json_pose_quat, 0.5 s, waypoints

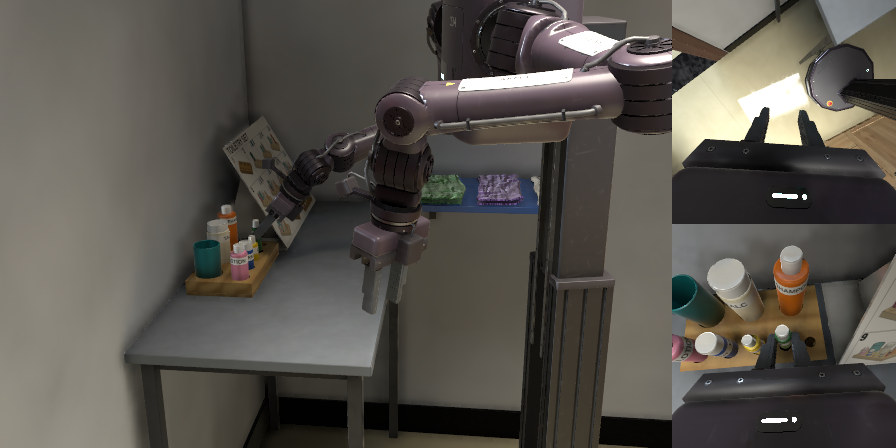R 499 -387 86, 63 -16 -76, -24 -97 0, 21. L 306 359 233, 11 -13 -98, -76 -65 0, 41. Base. Camera 440 1357 688, -7 -94 -32, -100 8 -2
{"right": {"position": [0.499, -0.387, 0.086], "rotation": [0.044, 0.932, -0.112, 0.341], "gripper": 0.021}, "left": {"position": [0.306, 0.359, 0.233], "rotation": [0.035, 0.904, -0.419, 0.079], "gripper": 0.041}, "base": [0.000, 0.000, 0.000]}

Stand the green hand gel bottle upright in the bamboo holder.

{"right": {"position": [0.499, -0.387, 0.082], "rotation": [0.043, 0.933, -0.112, 0.339], "gripper": 0.014}}
